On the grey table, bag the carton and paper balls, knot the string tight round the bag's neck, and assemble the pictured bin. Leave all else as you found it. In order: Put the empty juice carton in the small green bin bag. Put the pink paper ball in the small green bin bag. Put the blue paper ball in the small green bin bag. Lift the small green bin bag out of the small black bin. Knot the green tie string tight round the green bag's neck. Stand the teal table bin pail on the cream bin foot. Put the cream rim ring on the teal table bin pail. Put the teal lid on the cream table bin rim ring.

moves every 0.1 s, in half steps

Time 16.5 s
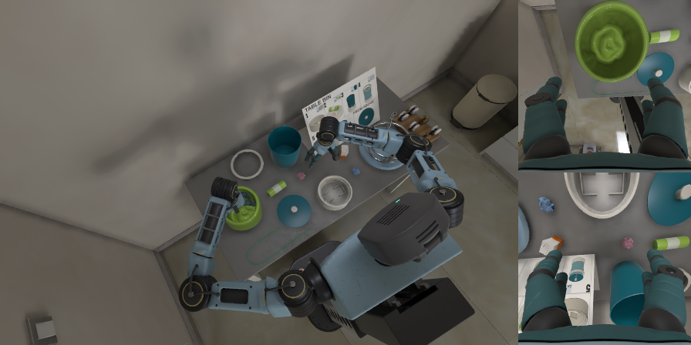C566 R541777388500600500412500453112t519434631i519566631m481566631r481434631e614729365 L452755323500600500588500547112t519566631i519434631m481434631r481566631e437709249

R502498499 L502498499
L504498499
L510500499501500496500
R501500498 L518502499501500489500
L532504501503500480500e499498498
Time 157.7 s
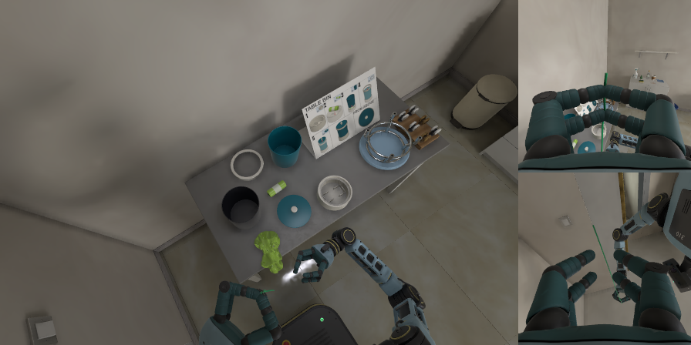C566 R511749264424467445563478426024t519480631i519520631m481520631r481480631e604784240 L489622252563500578578500437000t519505608i519495608m481495608r481505608e428683171

R487486470500534529500e460544399
R485486471502534529500e458536400
R487486470502536529500e454530399
R488486472502534527500e448522401
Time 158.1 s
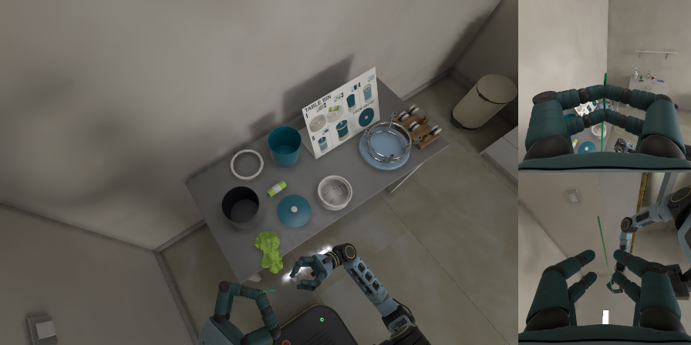C566 R508747260420454461549489414024t519480631i519520631m481520631r481480631e597790222 L489622252563500578578500437000t519505608i519495608m481495608r481505608e428683171

R492490481499524519500e458512429
hold
R499498496501502504500
hold
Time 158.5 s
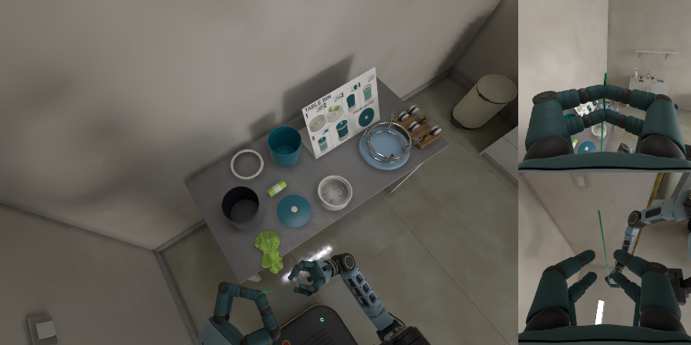C566 R507745258421447469540492409024t519480631i519520631m481520631r481480631e592792213 L489622251563500578578500437000t519505608i519495608m481495608r481505608e428683171

hold
hold
R501498498500500500500
hold
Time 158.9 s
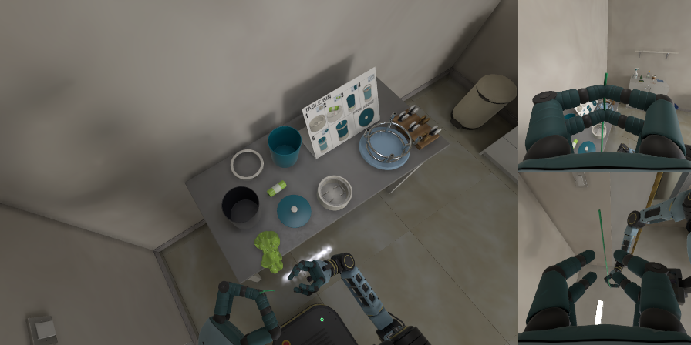C566 R507745258421447469541493409024t519480631i519520631m481520631r481480631e592792213 L489622252563500578578500437000t519505608i519495608m481495608r481505608e428683171

hold
hold
hold
R501500498
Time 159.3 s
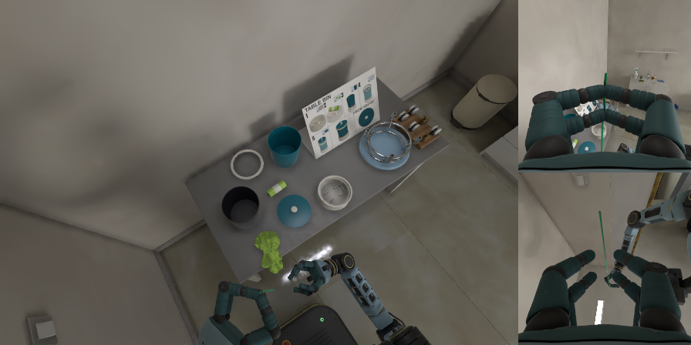C566 R507745258421447469541493409024t519480631i519520631m481520631r481480631e592792213 L489622252563500578578500437000t519505608i519495608m481495608r481505608e428683171

hold
hold
hold
hold
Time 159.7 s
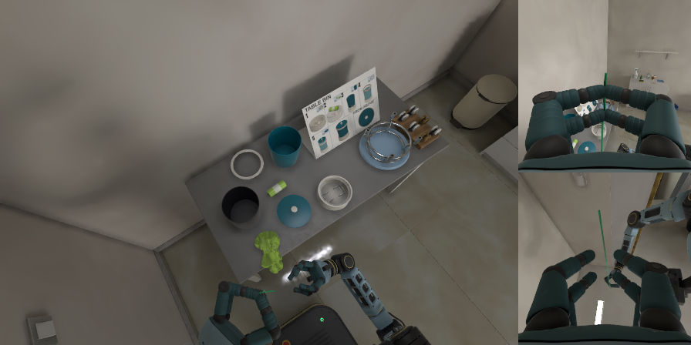C566 R507745258421447469541493409024t519480631i519520631m481520631r481480631e592792213 L489622252563500578578500437000t519505608i519495608m481495608r481505608e428683171

hold
hold
R499498496
R483498491
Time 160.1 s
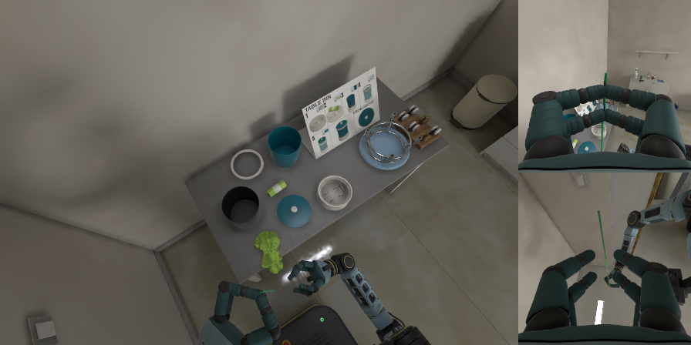C566 R507745257421447469541493409024t519480631i519520631m481520631r481480631e592792213 L489622252563500578578500437000t519505608i519495608m481495608r481505608e428683171

R464498484
R453498481
R450498479
R454498480500500500500
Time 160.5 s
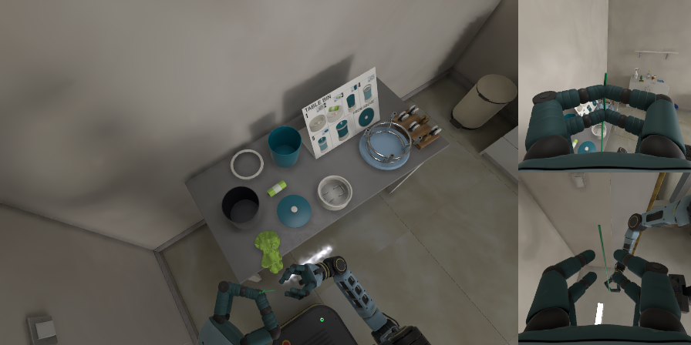C566 R498745254421447469541493409024t519480631i519520631m481520631r481480631e588793213 L489622252563500578578500437000t519505608i519495608m481495608r481505608e428683171

R459498481
R461498482
R466500485
R478500490
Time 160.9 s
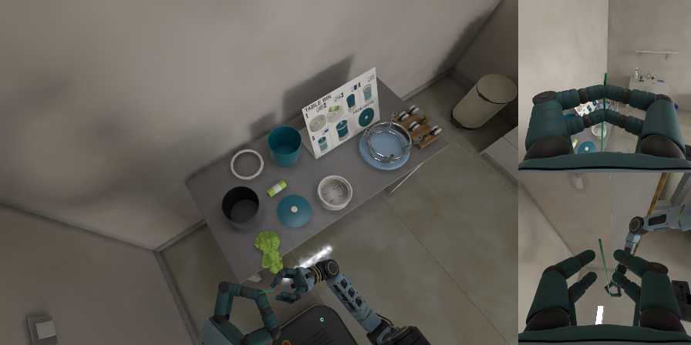C566 R492745252421447469541493409024t519480631i519520631m481520631r481480631e583793212 L489622252563500578578500437000t519505608i519495608m481495608r481505608e428683171

R490500495
hold
hold
hold
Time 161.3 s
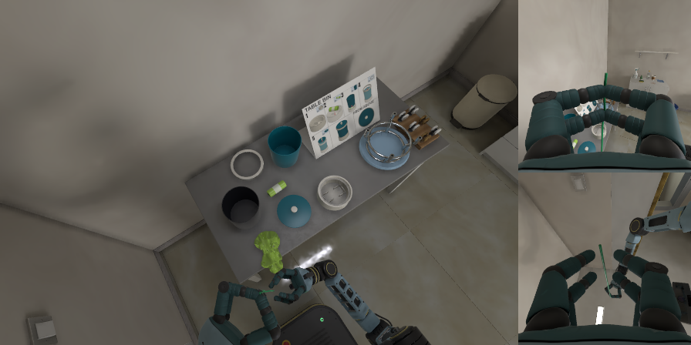C566 R491745251421447469541493409024t519480631i519520631m481520631r481480631e583793212 L489622252563500578578500437000t519505608i519495608m481495608r481505608e428683171

R504500499
hold
hold
R502500499
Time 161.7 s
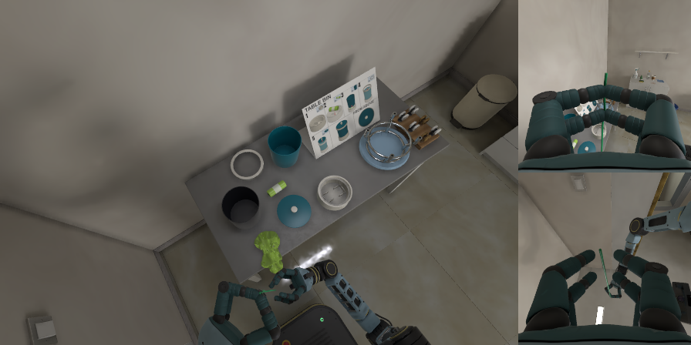C566 R491745251421447469541493409024t519480631i519520631m481520631r481480631e583793212 L489622252563500578578500437000t519505608i519495608m481495608r481505608e428683171

hold
R502500499
hold
hold
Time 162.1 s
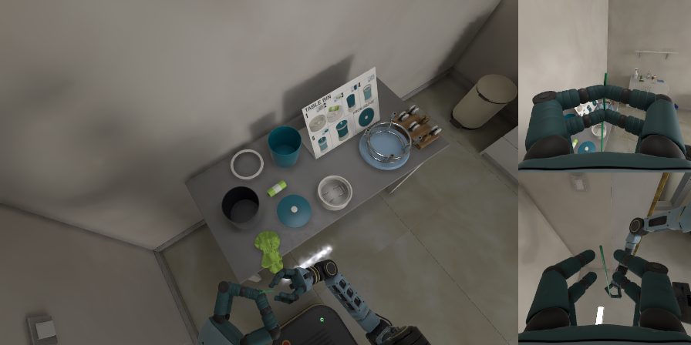C566 R491745252421447469541493409024t519480631i519520631m481520631r481480631e583793212 L489622252563500578578500437000t519505608i519495608m481495608r481505608e428683171

hold
hold
hold
hold
